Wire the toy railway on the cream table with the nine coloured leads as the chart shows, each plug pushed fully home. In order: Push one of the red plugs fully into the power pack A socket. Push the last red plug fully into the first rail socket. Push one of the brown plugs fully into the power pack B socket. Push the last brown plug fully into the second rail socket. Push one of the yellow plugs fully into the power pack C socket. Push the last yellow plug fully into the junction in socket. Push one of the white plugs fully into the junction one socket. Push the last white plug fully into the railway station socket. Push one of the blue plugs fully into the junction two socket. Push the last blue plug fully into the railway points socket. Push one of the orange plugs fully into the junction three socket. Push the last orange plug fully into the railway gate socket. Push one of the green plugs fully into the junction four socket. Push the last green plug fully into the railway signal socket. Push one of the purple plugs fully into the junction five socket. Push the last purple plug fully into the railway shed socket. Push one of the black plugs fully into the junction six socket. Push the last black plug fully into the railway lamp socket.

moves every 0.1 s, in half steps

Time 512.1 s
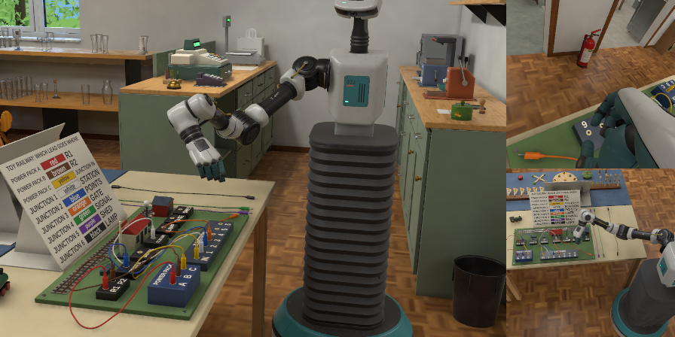C516 R477633677527595516550501413011t518529607i517566608m507543574r490540566l479539560e494607753

R493500529514500475500
R496500522509500482500
R499498515
hold
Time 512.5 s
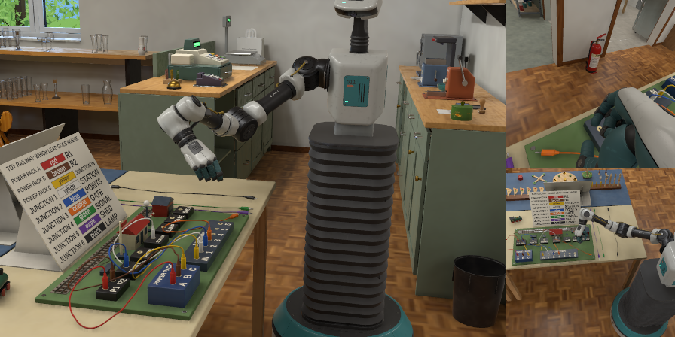C516 R476634681537591521550500413011t518529607i517566608m507543574r490540566l479539560e492604753

R503496503500500500500
hold
hold
R514516508500492500500
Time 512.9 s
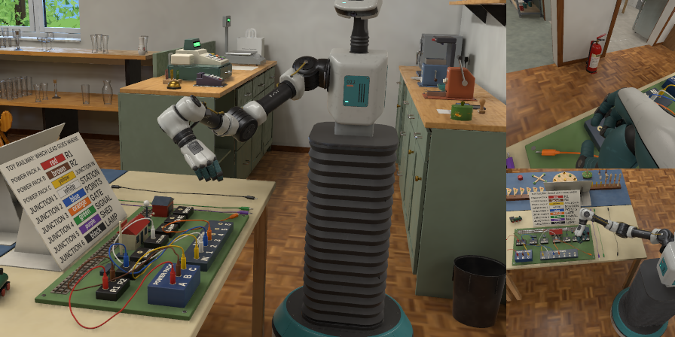C516 R476634681537590521550500413011t518529607i517566608m507543574r490540566l479539560e492604753

R524540516500484500500i500499500
R536564524500476500500
R540578528500470500500t500501499
R548588531500466500500
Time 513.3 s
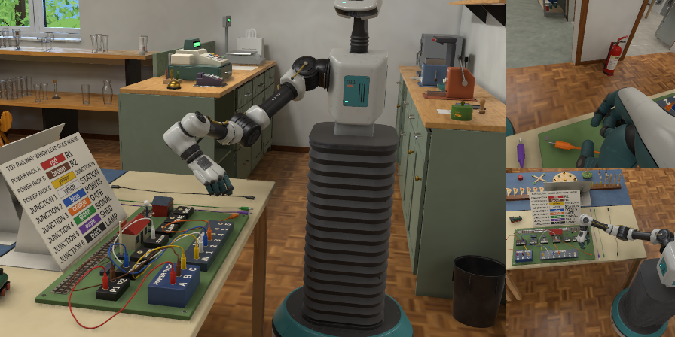C516 R483648686533590528565500424010t518529606i517565608m507543574r490540566l479539560e495609753

R546588531499468502500
R535582526499476502500
R523570518500484500500t500499501
R512552509500492500500
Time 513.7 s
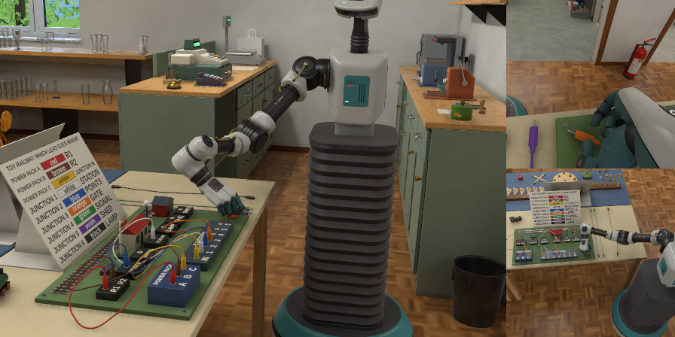C516 R489665690528590533576500435010t518529606i517565608m507543574r490540566l479539560e501615752

R507536503
R504516501
hold
R503500503t499500500
hold
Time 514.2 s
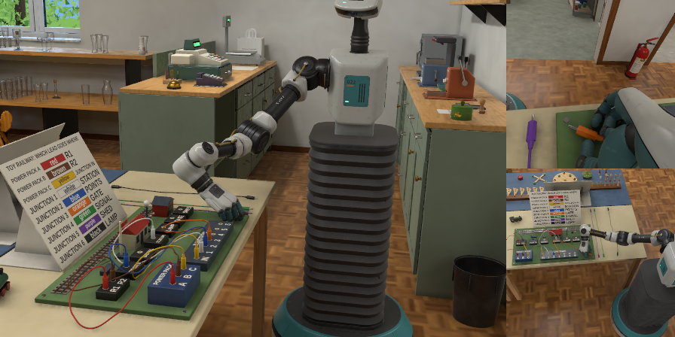C516 R489668690527591532576500435010t518529606i518565608m507543574r490540566l479539560e503614751

Rt499505500i500495500
hold
R503498503i501495500
Ri501495500
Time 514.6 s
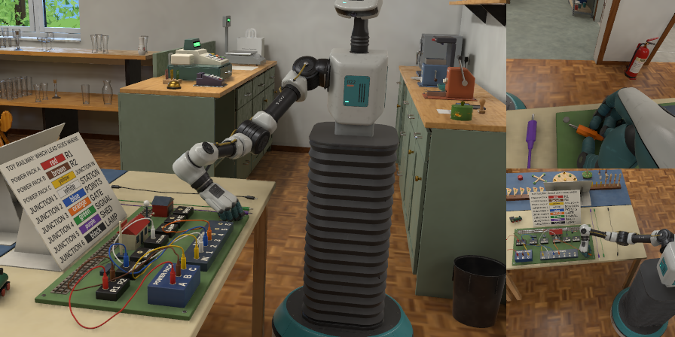C516 R489668690527591532576500435004t518533606i518560608m507543574r490540566l479539560e503614751

Ri501495500
Rt499502500i500495500
Rt500499499i500499499
Rt500502498i500498498m500500497r500500498l500501498
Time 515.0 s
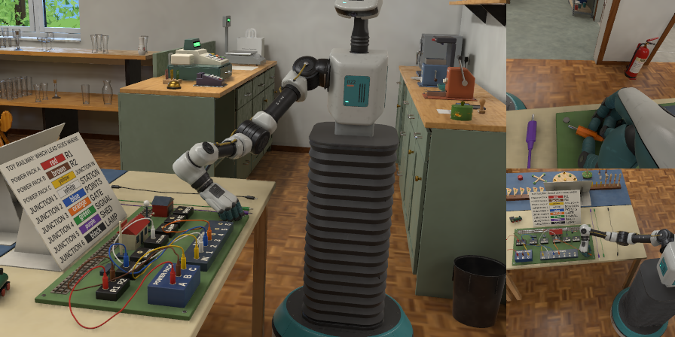C516 R489668690527591532576500435002t518533606i519557608m507543574r490540566l479539560e503615751

Rt501503498i501498498r500500497l501500497
Rt500505499i500496499m500500497l501500497
Ri501496499m500500497r500500497l501500497
Rt500503499m500500497r500500497
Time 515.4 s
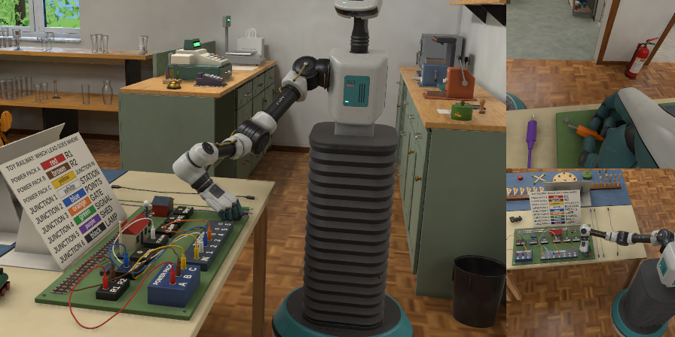C516 R489668690528591532576500435001t518534606i519556607m507543570r491540562l480539556e503615751

Rm500500497l500500498
R501492503t501505498i501495498m500500497r500500497l500500498
R501474503t501510495i501490494m500500497l500501498
R502450501499500502500t501513493i502487492r499501498
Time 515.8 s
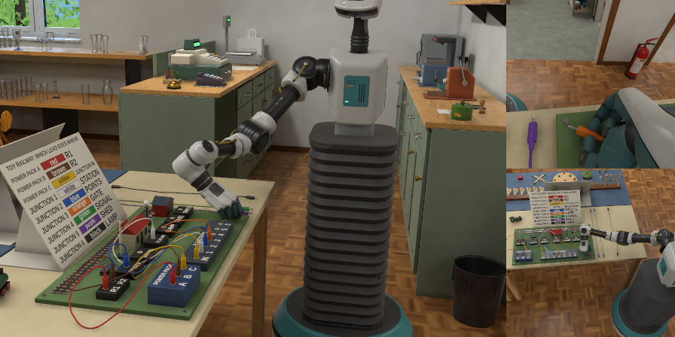C516 R489665690528590532576500435000t518535606i519556607m507543566r491540559l479540553e502615751

R497424490495502507500t501509496i502492495m500501498r499501498l500501498
R490408477489504513500t500506497i501494497m500501498
R482408463483506521500r500501498l500501499
R478416453479508526500t501506497m500501498l500501499
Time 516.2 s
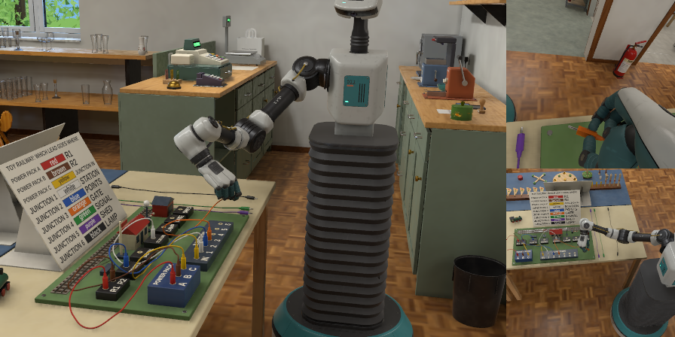C516 R485649684518596524574503433000t518535606i519556608m507544564r490541557l479541551e499614753

R476424450478508530500r500501499
R475424449478508530500
R477424448478508530500
R476424450478510530500r500502499
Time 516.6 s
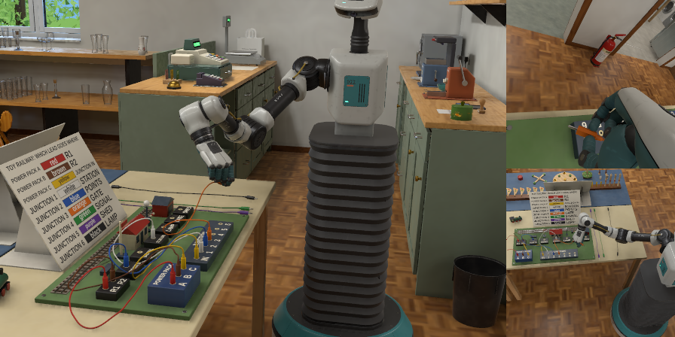C516 R480636674501600510570507428001t518535606i519556608m507545562r490542556l478542551e500610749

R476426450475510531500
R476426450475508531500
R478430451477508532500t500507497i501493496
R477428448477508532500t500506497i501494496
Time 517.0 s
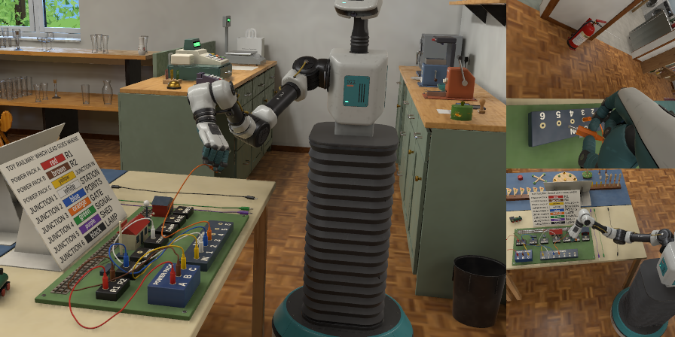C516 R473620662477597492562509422001t518535606i519556608m507545562r490543556l478542551e502607743

R476430450477508532500t501507497i502493496
R476432452478508530500t501509496i502491495
R478440453478510530500t501511495i502490494
R477452455477510532500t501512494i501488493
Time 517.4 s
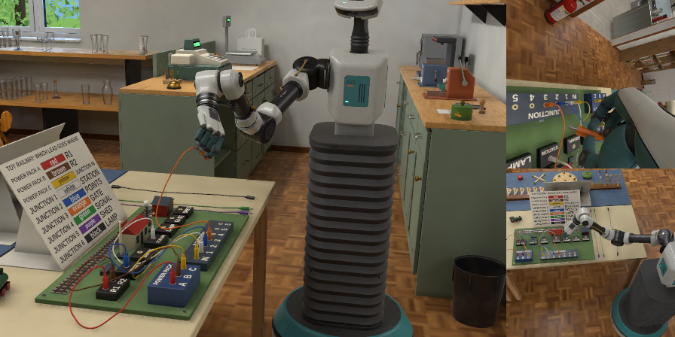C516 R467608651457588480555508417001t518535606i519556608m507545562r490543556l478542551e507602737

R477468459477508532500t502514492i502487491
R476482463477508532500t502515491i502485490
R477502465477508532500
R477518470477508532500t503517491i503484490
